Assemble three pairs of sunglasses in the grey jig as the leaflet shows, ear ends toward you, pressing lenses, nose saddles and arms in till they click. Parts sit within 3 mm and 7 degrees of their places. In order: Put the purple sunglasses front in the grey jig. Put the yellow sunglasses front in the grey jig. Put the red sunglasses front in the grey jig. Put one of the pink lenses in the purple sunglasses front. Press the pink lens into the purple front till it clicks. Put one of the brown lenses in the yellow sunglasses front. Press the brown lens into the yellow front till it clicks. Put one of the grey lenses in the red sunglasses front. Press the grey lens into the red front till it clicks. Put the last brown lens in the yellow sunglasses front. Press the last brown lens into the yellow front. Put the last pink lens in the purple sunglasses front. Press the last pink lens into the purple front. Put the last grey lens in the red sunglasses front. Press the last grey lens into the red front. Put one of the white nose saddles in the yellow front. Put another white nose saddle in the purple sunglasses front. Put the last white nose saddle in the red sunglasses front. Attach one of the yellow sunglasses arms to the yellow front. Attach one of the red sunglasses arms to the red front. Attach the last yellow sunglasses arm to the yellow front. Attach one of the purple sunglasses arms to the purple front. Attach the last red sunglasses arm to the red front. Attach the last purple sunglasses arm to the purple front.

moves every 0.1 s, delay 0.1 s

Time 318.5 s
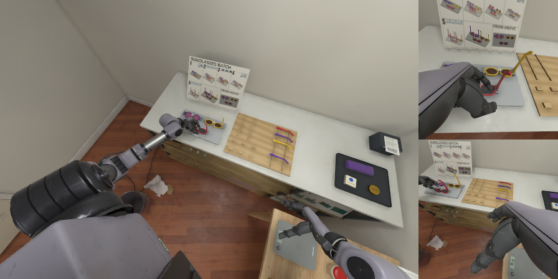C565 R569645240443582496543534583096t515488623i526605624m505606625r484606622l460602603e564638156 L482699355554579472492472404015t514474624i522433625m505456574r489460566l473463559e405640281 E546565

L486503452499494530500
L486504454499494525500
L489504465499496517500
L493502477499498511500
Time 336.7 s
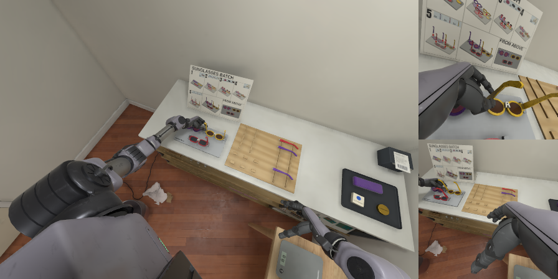C565 R567646240443582496544534583096t515488623i526605624m505606625r484606622l460602603e563640156 L492710369577556471480478404004t514467624i521442625m505455563r488457556l472460551e420642292 E546565

Lt501506500i501493500m500501506r500501505l500501504
Lt501503500i501495500m500502507r500503506l500501504
Li500498500m500501507r500502506l500501505
L496498501t500502500i500498500m500500505r500501505l500501504
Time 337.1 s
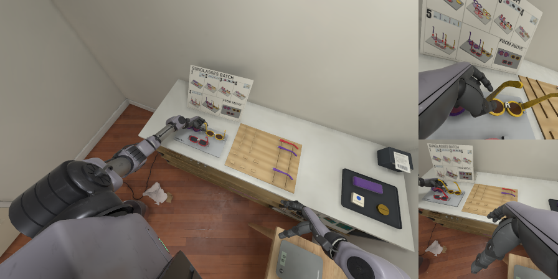C565 R567646240443582496544534583096t515488623i526605624m505606625r484606622l460602603e563640156 L492710369577556471480478404012t515473624i522435625m505457568r488459560l473461554e420642292 E546565

L488495504m500499504r500500504l500501504
L481487507500500501500
L479474509500500505500
L484470509499499512500
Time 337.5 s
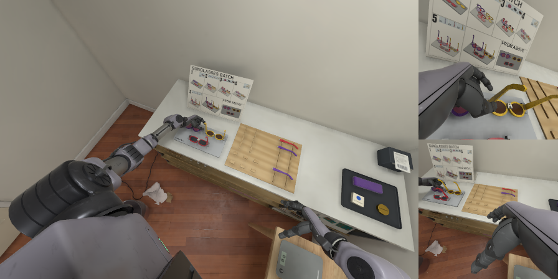C565 R567646240443582496544534583096t515488623i526605624m505606625r484606622l460602603e563640156 L488707371577557471480478404014t515474624i522433625m505457574r489460565l473463559e416640293 E546565

L491481509498498521500
L496494508497497527500
L496499508497495532500
L493500508498493537500
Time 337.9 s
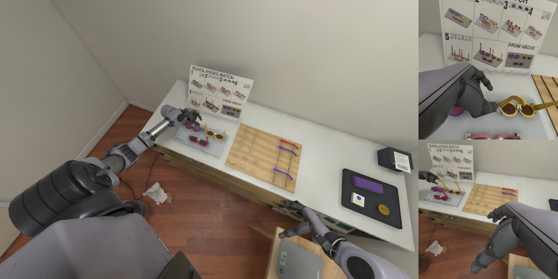C565 R567646240443582496544534583096t515488623i526605624m505606625r484606622l460602603e563640156 L482700375559575471490471405015t515474624i522433625m505456574r489460566l473463559e413640293 E546565

L492501506498493535500
L493502503499494526500
L495502502500496517500
L498501500
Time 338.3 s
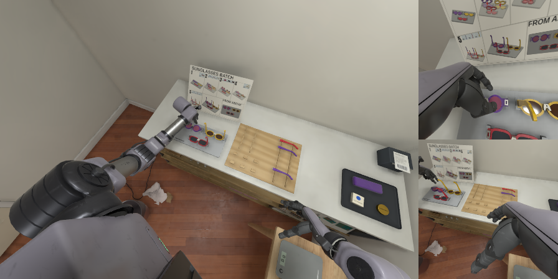C565 R568647240443582496544534583096t515488623i526605624m505606625r484606622l460602603e563640156 L478701378523593473514469406015t515474624i522433625m505456574r489460566l473463559e431643295 E546565

hold
hold
hold
hold
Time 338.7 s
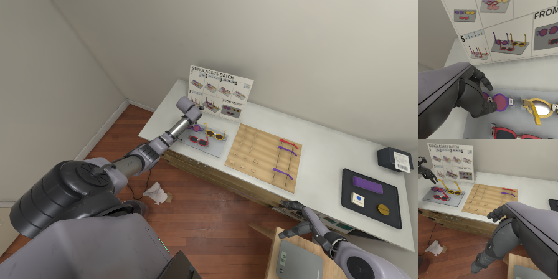C565 R567646240443582496544534583096t515488623i526605624m505606625r484606622l460602603e563640156 L476701377517595473517470406015t515474624i522433625m505456574r489460566l473463559e433643294 E546565

B501500499
B504499494
B511497483
B519495471
B528493459
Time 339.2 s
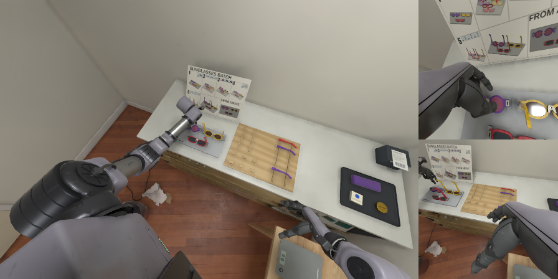C566 R566647233443582497545534583096t515488623i526605624m505606625r484606622l460602603e561640149 L478701372516595473515470406015t515474624i522433625m505456574r489460566l473463559e434643289 E546565

B534491449
B539489440
B543487434
B548486427
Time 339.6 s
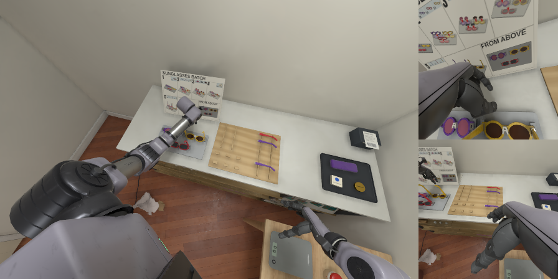C565 R569647238443582498545534582096t515488623i526605624m505606625r484606622l460602603e563640154 L481701377516595473515470406015t515474624i522433625m505456574r489460566l473463559e437644295 E546565

B549485424
B550485422
B550485422
B548486426
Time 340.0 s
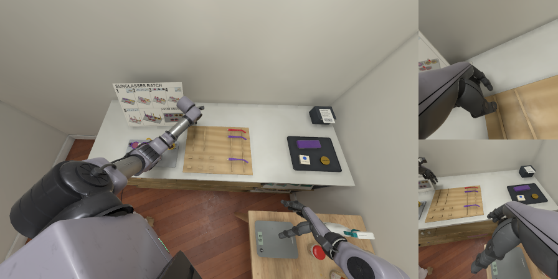C565 R571648239443582499547534581096t515488623i526605624m505606625r484606622l460602603e563641155 L486702381515595472513470405015t515474624i522433625m505456574r489460566l473463559e441645299 E546565

B546486431
B541488437
L499500500500500500500 B536490445
L498501499 B530492453
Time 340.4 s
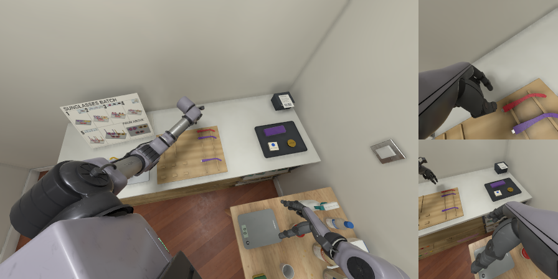C565 R567644236443582498546534582096t515488623i526605624m505606625r484606622l460602603e559637152 L480698376516595472514470406015t515474624i522433625m505456574r489460566l473463559e435641294 E546565

B523494464
B516496476
B508498489
hold
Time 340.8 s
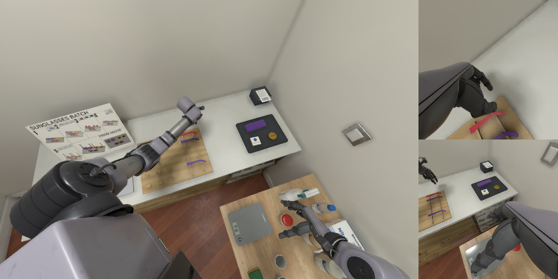C565 R569649243443582497544534583096t515488623i526605624m505606625r484606622l460602603e563642159 L479703381516595472516470406015t515474624i522433625m505456574r489460566l473463559e436646298 E545565

hold
L499500500
hold
hold
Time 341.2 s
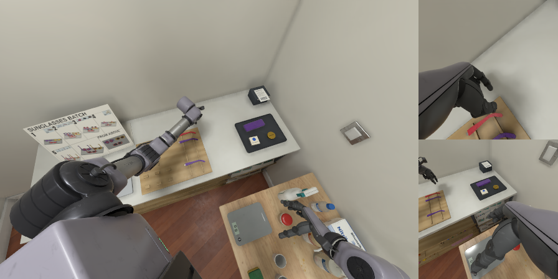C564 R568644243443582496543534584096t515488623i526605624m505606625r484606622l460602603e564637159 L476698380516595473518470406015t515474624i522433625m505456574r489460566l473463559e434641297 E546565

hold
L494501492500499505500
L488502482501497511500
L481505471502495518500
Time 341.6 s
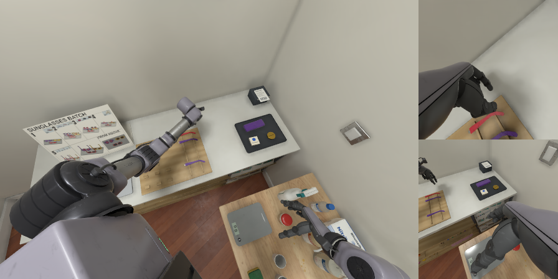C564 R568644243443582496543534584096t515488623i526605624m505606625r484606622l460602603e564637159 L474698378512596473520471406015t515474624i522433625m505456574r489460566l473463559e434641296 E546565

L477507465503494523500
L479509464505492528500
L482513466506490532500
L487519469508490532500
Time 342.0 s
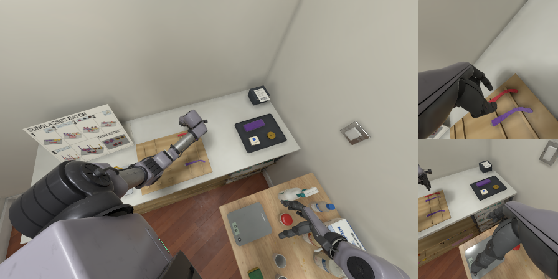C564 R568644243443582496543534584096t515488623i526605624m505606625r484606622l460602603e564637159 L464701364480596478538487408015t515474624i522433625m505456574r489460566l473463559e438647283 E546565

L489524472509492529500
L492522477507495522500
L496515485505497514500
L498508492503498507500
